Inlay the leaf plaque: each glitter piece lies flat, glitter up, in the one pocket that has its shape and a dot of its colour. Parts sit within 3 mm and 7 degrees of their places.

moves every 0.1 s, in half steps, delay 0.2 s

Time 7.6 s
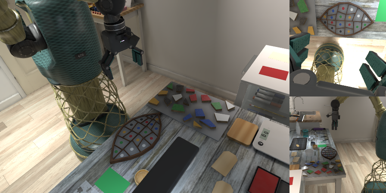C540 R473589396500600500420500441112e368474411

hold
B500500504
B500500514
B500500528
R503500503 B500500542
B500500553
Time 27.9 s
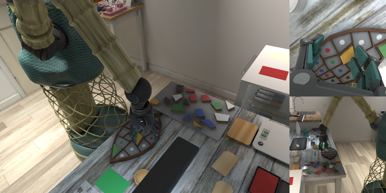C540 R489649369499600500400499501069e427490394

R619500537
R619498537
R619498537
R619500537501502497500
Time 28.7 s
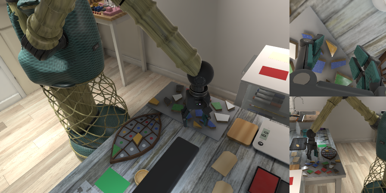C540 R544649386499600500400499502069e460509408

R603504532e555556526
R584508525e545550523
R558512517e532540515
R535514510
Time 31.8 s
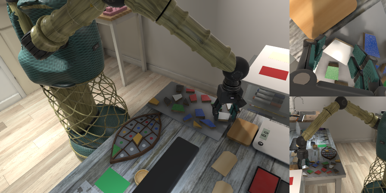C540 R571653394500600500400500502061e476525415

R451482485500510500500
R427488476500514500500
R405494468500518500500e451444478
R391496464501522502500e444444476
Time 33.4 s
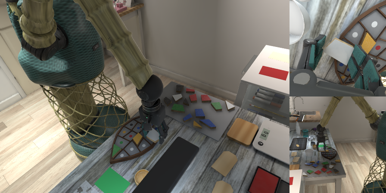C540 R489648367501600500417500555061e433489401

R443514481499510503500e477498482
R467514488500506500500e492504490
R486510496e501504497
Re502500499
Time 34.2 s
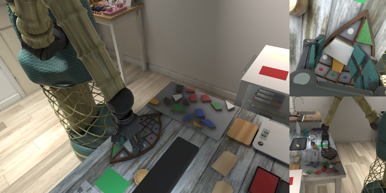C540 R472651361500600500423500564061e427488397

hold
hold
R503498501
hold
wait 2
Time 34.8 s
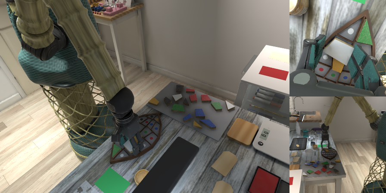C540 R472651361500600500423500564061e427488397

R498506501
R497512499
R499512498
R500510500
R499510503
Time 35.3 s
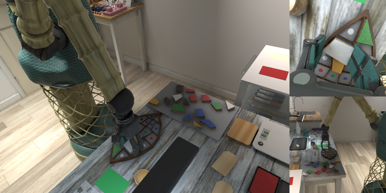C540 R472653361500600500423500564061e428489396

R499510503
R500508500
R500504500500500500510
R500500500500500500506
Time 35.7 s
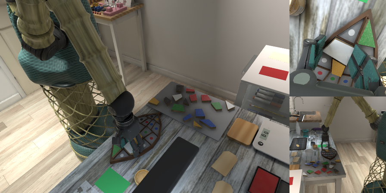C540 R472655361500600500423500564061e429490395

hold
hold
R501498502
R501488502
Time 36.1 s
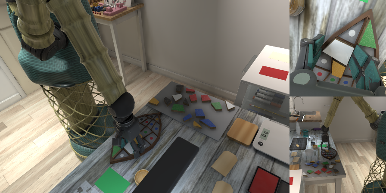C540 R472656361500600500423500564067e430491395

R501476502500500500460
R510470505500494500460
R524472509500488500471
R547480516500476500500e502498506
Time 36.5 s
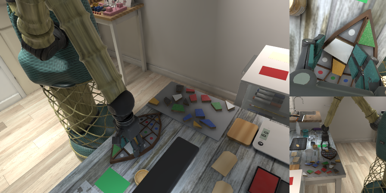C540 R472652361500600500423500564044e428488397

R567488524500464500500e513508500
R588494532500454500500e527516500
R603498538500448500500e535524499
R609500538500444500500e539530496
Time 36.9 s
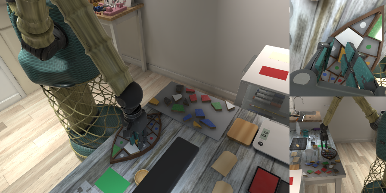C540 R484649365500600500411500546027e431489398

R609500538500442500500e537534492
R609500538500442500500
R608500540501444497500
R610500540501442497500
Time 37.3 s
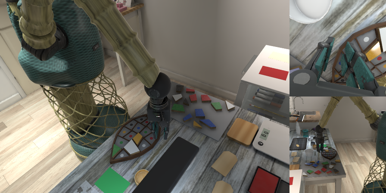C540 R507649373499600500400499505027e440496397

R605502537499444498500
R593506533500452500500
R577510529502460499500
R553514521501472497500
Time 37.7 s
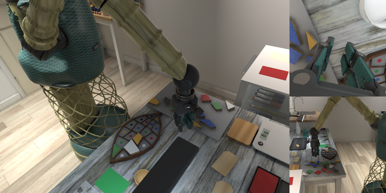C540 R530649381499600500407499463027e450506396

R531516511499482498500e516526491
R515510506499492498500e506514492
hold
hold
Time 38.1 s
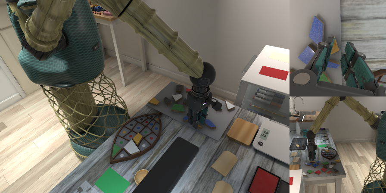C540 R541652385499600500416499446027e454512395

hold
hold
hold
R497500499
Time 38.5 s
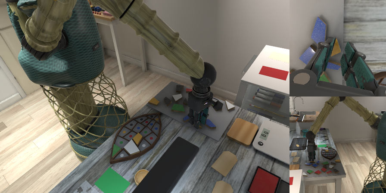C540 R541652385500600500416500446027e454512395

hold
hold
hold
R501510502
R501520502
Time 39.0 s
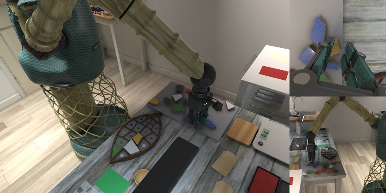C540 R541652385500600500416500446027e454512395

R501522502
R500514500
R498508501
hold
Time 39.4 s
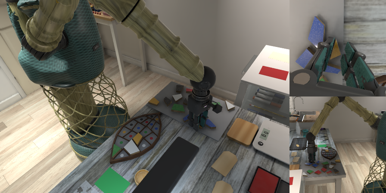C540 R541656385500600500416500446027e456514395

R501502502
R501500502500500500489
hold
hold
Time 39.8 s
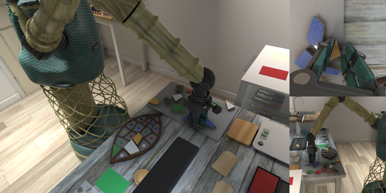C540 R541657385500600500416500446025e456514395

R500500500500500500493
R500498500
R500490500
R500480500
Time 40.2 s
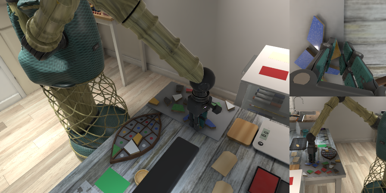C540 R541657385500600500416500446020e456514395

R500474500
R499470503
R491472505500502500500
R477476507500506500500
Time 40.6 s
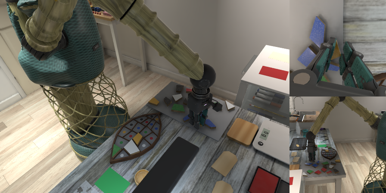C540 R541653385500600500416500446020e454512395

R456484514500514500500
R437488521500520500500e471456514
R416494525501526502500e464450520
R402496530501530502500e463446527
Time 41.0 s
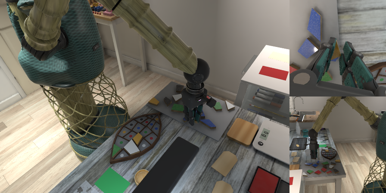C540 R532648388501600500411501455020e449504398

R397500532501530502500
R401500532501530502500
R411506529501528502500
R425510522501524502500
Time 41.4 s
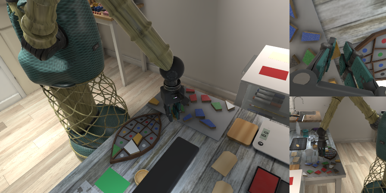C540 R510648394501600500403501476020e441492405

R448514515501516502500
R470516510501508502500
R487510504500504500500
R496504501500502500500
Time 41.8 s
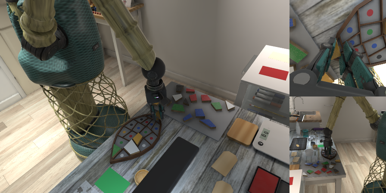C540 R499650398500600500401500488020e439488409

hold
hold
R503498501
hold
hold
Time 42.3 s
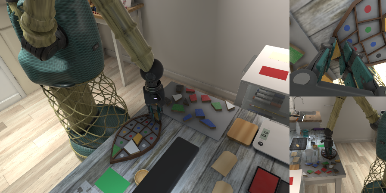C540 R497651398500600500401500489020e440489409

R503498501
hold
hold
hold
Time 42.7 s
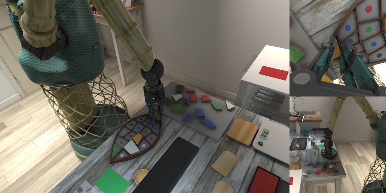C540 R498651398500600500401500489020e440488410

R498506501
R499512503
R501514502
R500510500e504508494
R500510500e504506492
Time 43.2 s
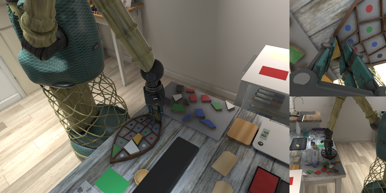C540 R498652398500600500401500489020e441490410

R500510500e505506496
R500506500e506504500
R500504500500500500510e503502501
R501502502499500498506e503500501
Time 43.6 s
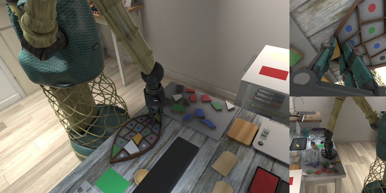C540 R498655398500600500401500489020e442491409

hold
R500498500
R500496500
R500488500
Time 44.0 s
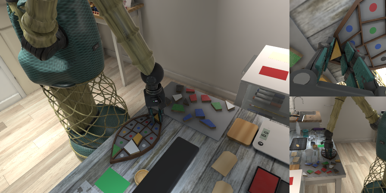C540 R498655398501600500401501489026e443491409

R501478502500500500540
R513476506
R528480514
R555488526501504502500
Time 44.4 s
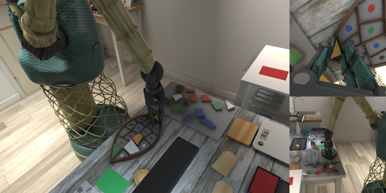C540 R498653398501600500401501489026e441489409

R579492535e538516527
R591500540500504500500e550526530
R586508539499504498500e551528527
R562514530500504500500e542526520
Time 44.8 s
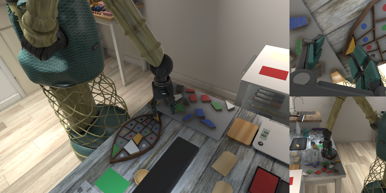C540 R512649404500600500400500491066e448492415

R538514519e527520512
R518508509e512512504
Re502502499
R501500502499500498500
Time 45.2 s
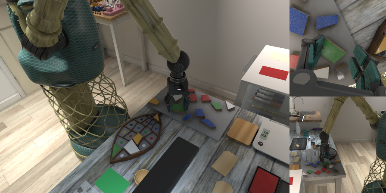C540 R524652410499600500400499494066e455497419

hold
R500500500
hold
hold
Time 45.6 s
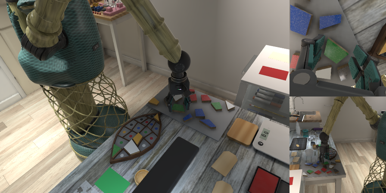C540 R524652410500600500400500494066e455497419

R497500499
hold
R497500499
hold
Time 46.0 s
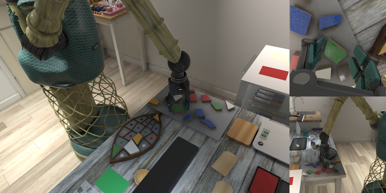C540 R524652410500600500400500494066e455496419

hold
hold
R500510500
R500518500
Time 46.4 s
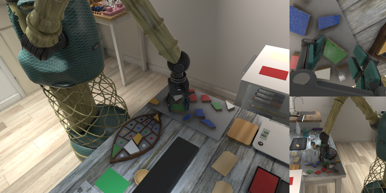C540 R524652410500600500400500494066e455496419

R500520500
R500514500
R498508501
R500504500500500500489
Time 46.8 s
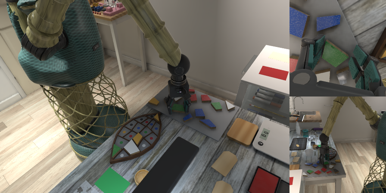C540 R524656410500600500400500494066e457499418

R500502500
hold
hold
R498500501500500500493
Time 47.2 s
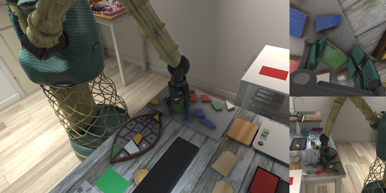C540 R524657410500600500400500494059e457499418

R498492501500500500504
R501482502
R501472502
R500470500
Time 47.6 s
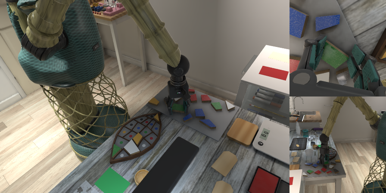C540 R523655410500600500400500494059e456498418

R495472497500494500500
R487478494500484500500e474488479
R476484485500468500500e466490461
R463490478501452502500e460492450
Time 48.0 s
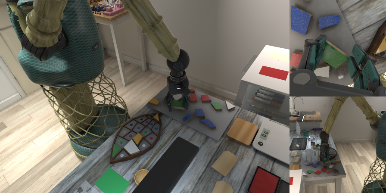C540 R522649409500600500401500488059e452494417

R451496474501438502500e454496437
R446498469500428500500e445498428
R441500469500424500500e439502423
R441500467500422500500e438506426
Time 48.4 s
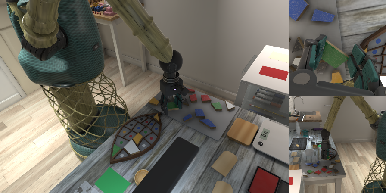C540 R513648403500600500416501446059e442493404

R443500468498422501500e436508426
R443500468498424501500
R441500469499424503500
R441500469501424502500
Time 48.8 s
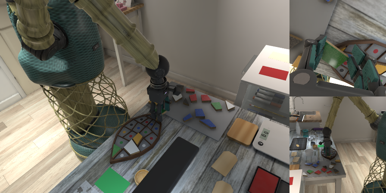C540 R502648397501600500454500411059e431494391

R441500469501422502500e419524427
R441498467500422500500e416528431
R441500467498424501500e416528437
R443500468498424501500
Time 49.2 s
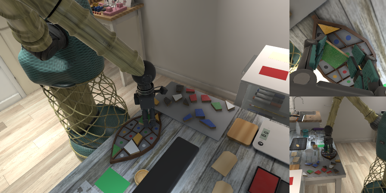C540 R487648389500600501518501402059e410500372

R443500468501422502500
R441500469501422502500
R441500469498424501500e412538455
R444502470498426501500
